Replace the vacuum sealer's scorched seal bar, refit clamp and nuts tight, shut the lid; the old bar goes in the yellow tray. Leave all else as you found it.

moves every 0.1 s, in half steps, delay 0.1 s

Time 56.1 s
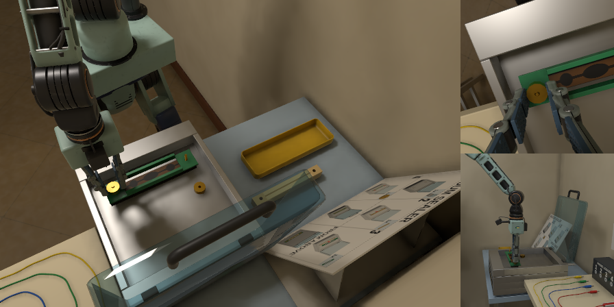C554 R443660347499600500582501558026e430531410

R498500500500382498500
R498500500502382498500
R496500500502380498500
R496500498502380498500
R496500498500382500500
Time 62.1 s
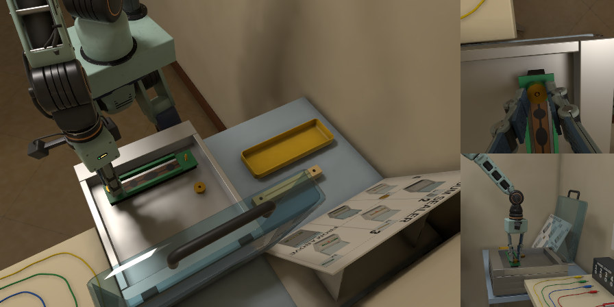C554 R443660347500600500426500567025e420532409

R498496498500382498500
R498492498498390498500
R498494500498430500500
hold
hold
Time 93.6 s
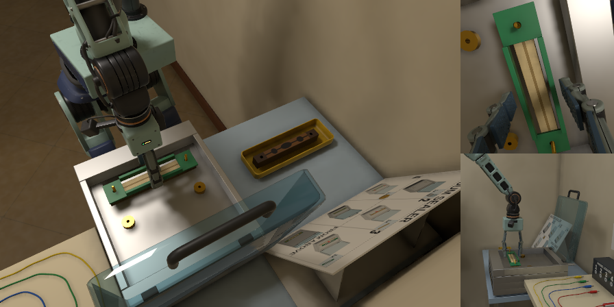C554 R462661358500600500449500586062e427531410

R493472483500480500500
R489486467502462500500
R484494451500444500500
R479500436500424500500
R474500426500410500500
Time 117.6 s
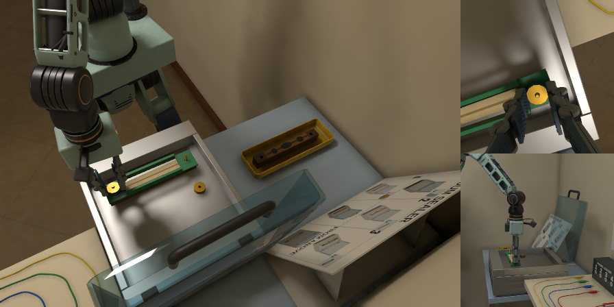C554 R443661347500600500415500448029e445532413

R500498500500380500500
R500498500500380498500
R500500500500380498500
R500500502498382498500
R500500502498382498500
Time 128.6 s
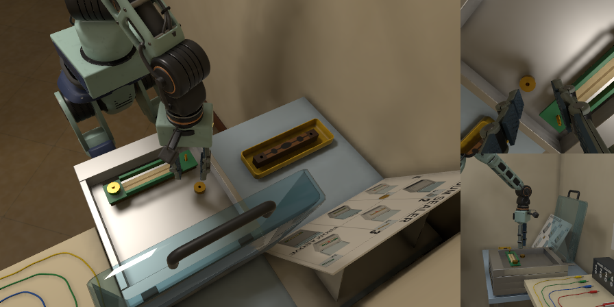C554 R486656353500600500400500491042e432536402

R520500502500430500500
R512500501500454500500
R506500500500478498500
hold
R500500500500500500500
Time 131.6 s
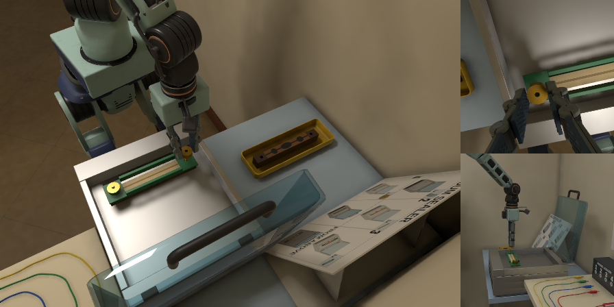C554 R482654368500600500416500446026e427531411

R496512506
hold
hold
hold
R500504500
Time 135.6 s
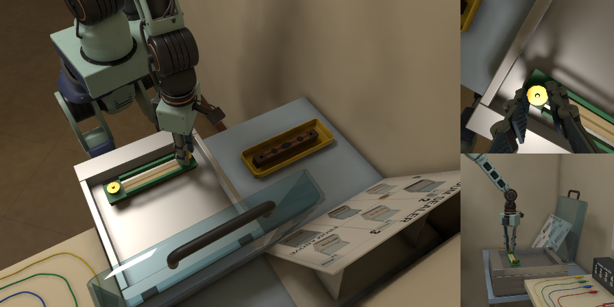C554 R481661369501600500470500405025e449529424

R498502502502568502500
hold
R498502502
hold
R498502502500492500512
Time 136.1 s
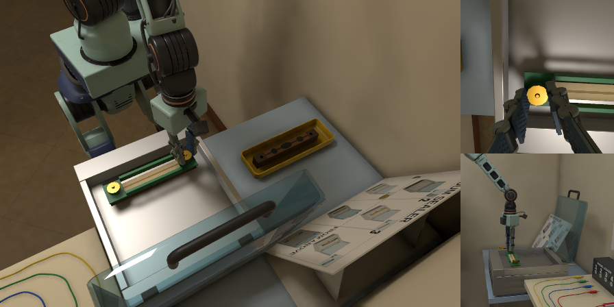C554 R481661369500600500434500425025e451530425

R498502502500450500500
R500498500500404500500
R500496500500384500500
R500496500500382500500
R500498500500382500500
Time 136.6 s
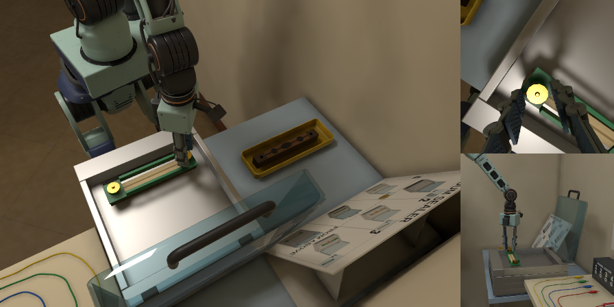C554 R481661370500600500498500400037e449529424

R500498498500380500500
R500500500502380498500
R500500500502382498500
R500500500500382500500
R502498500500380500500
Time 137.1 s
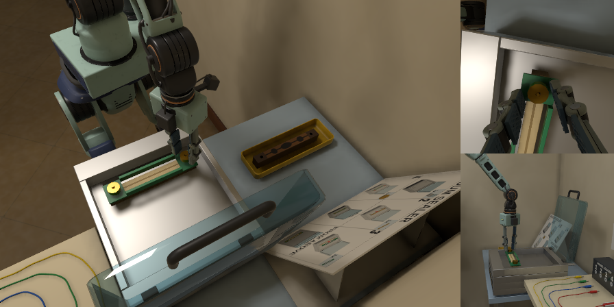C554 R481660370500600500589500454037e445529421

R500500500500380498500
R500500498500380498500
R500500500500380498500
R500500500500380500500
R498500500500380500500
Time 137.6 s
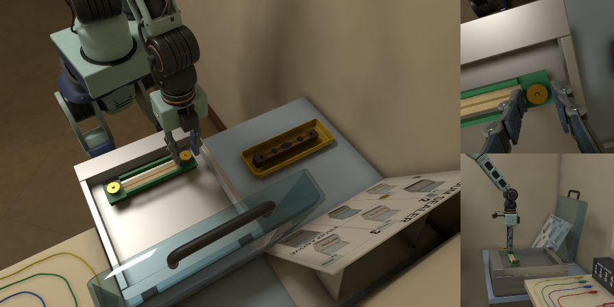C554 R481660370500600500580500560037e442529419

R500500500500382500500
R500500500500382498500
R500500500500380498500
R500500500500380500500
R500500500500380500500e481504482
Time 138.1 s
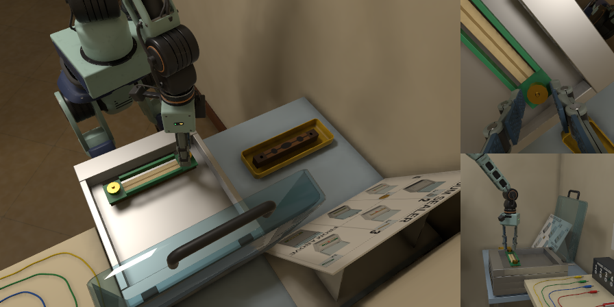C554 R481660370500600500480500598037e438529416

R500500500500382500500
R500500500500382500496
R502500502500380498500
R500500500500396498464
R498500500500480500500
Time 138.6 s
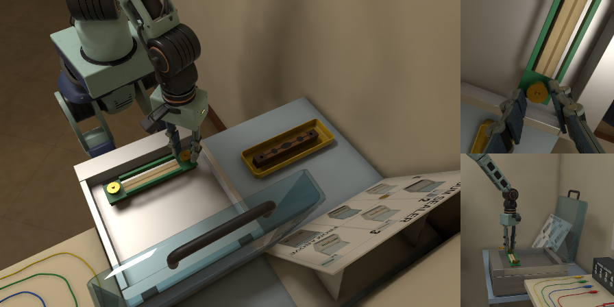C554 R481660370500600500404500527031e433530412

R500500500502570502500
R500502500500612502500
R500502502500620500500
R500502500500622500500
R500502500500618502500
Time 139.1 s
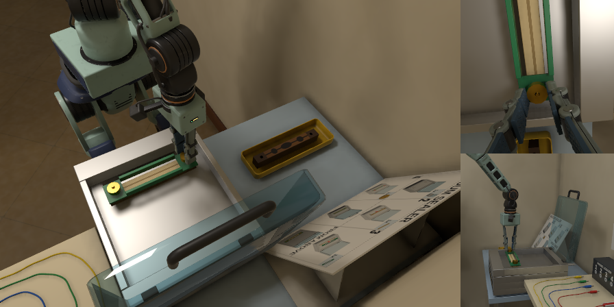C554 R481660370500600500445500583026e435530414

R500502500500618502500
R500502500500620502500
R500502500500618500500
R500502500500620500500
R500502500500620502500
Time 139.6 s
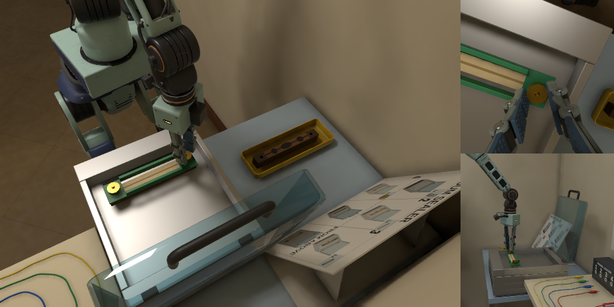C554 R481660370500600500550500587026e440529417

R500502500500620502500
R500502500500620502500
R500502500500620502500
R500502500500620502500
R500502500500618502500
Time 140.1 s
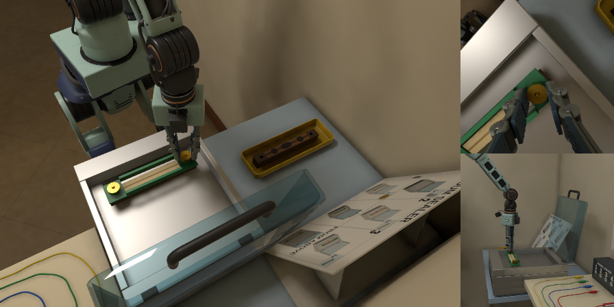C554 R481660370500600500600500493026e443529420

R500502500500620502500
R500502500500620502500
R500502500502618502500
R500502500502620502500
R498502500502618502500
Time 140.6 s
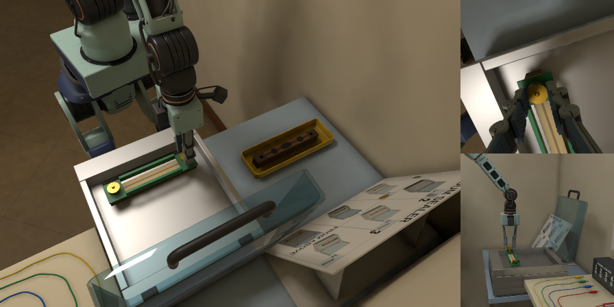C554 R481660370500600500537500407026e447529423

R498502500500620502500e510502505
R498502500500620502500
R498502500502612502500
R500502500500568502500
R500502502500524500500
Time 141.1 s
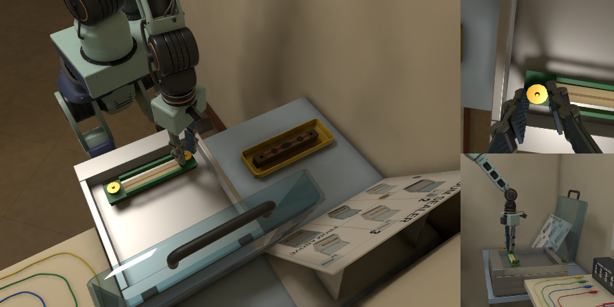C554 R481660369500600500438500422026e450530425

hold
hold
R498502500500450500510
R498502500500400500500
R500500500500380500500
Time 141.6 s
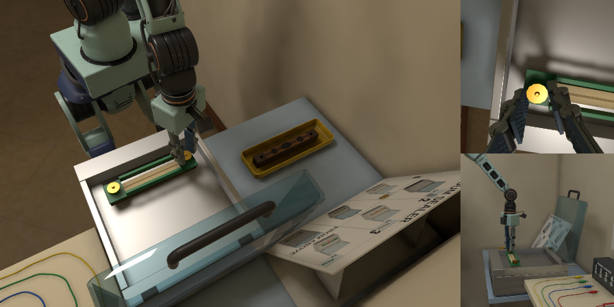C554 R481661370500600500455500411032e450530425

R502500500500380500500
R502500500500382498500
R500500498502380498500
R498498500502380500500
R500500500500380500500
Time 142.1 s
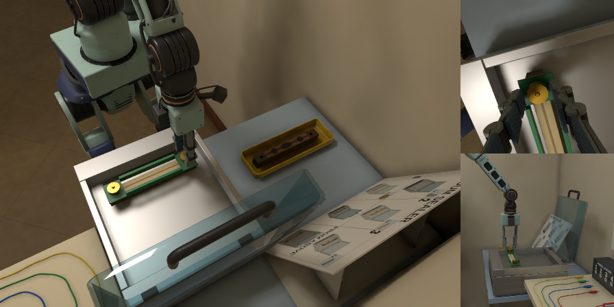C554 R481661370500600500561500421036e447529422

R500500500500382498500
R500500500500380498500
R500500500500380498500
R500500500500382498500
R500500500500382500500
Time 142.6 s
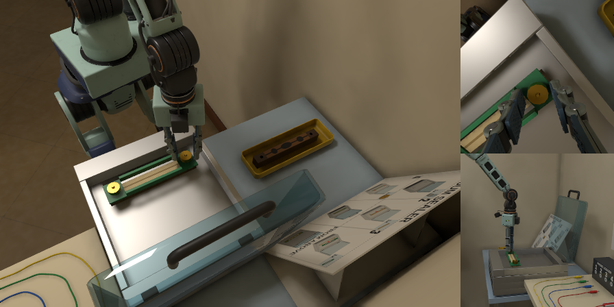C554 R481661370500600500598500520036e443529420

R500500500500382500500
R500500500500380500500
R500500500500380500500
R500500500500382500500
R500500500502382498500
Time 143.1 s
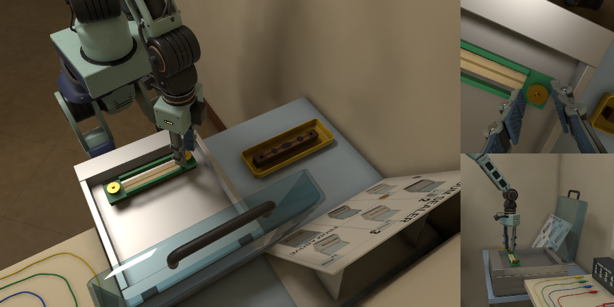C554 R481661370500600499525501597036e440529417

R500500500502380498500
R500500500500382500500
R500500500500382500500e479504484
R500500500500380498496
R500500498500380498500
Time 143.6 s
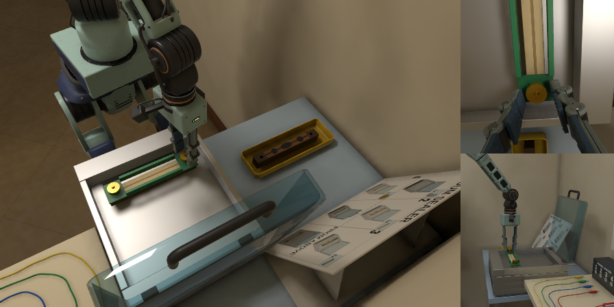C554 R481661370500600500424500565036e435530414

R500500500500398500467
R500500500500480500500
R498500500500570500500
R500500502500612500500
R500500502500620502500
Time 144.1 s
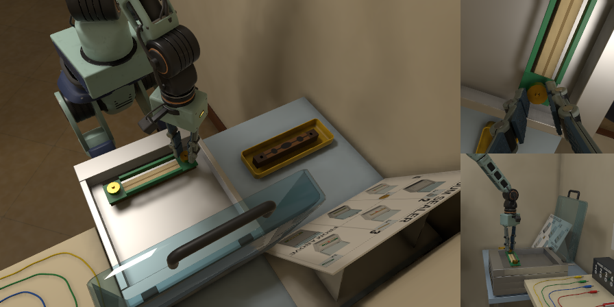C554 R481661369500600500414500551025e433530412

R500500502500618502500
R500500502500620502500
R500500500500620502500
R500500500500620502500
R500500500500618500500
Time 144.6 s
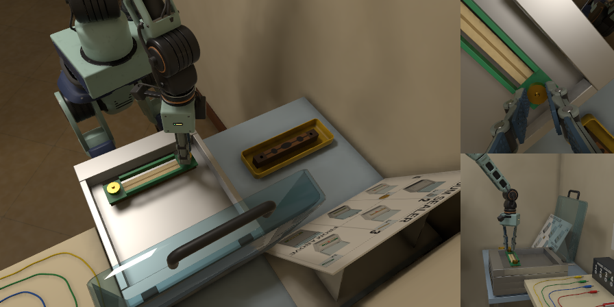C554 R481661370500600500508500600025e438530416

R500500500500620500500
R500500500500620500500
R500500500500618502500
R500500500500618502500
R500500500500620502500
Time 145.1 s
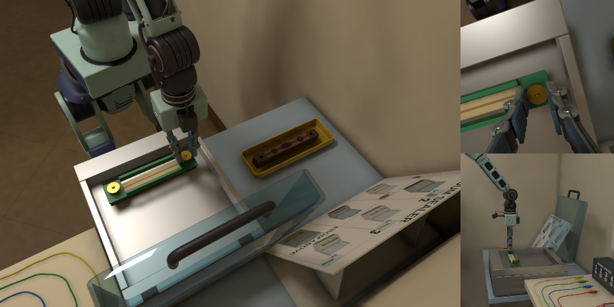C554 R481661370500600500593500537025e442529419

R500500500500620502500
R500500500500620502500
R498500500500618502500
R498500500500618502500
R498500500500620502500
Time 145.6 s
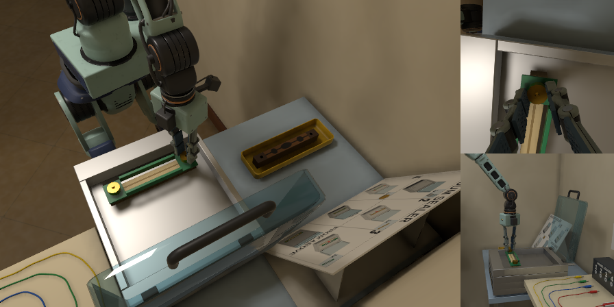C554 R481661370501600500574499432025e445529422

R498500500502618502500
R498500500502620502500
R498502500502618502500
R498502500502620502500
R498502500502610502500
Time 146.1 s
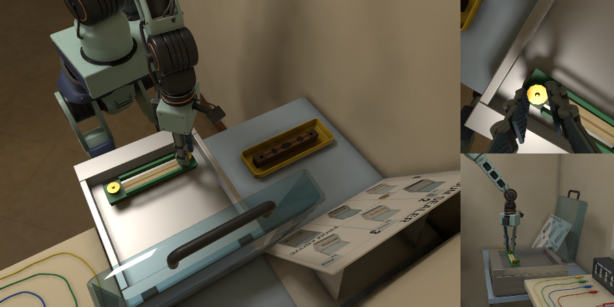C554 R481661369501600499472500404025e449530425

R498500502502570502500
hold
R498500502500504502500
hold
hold
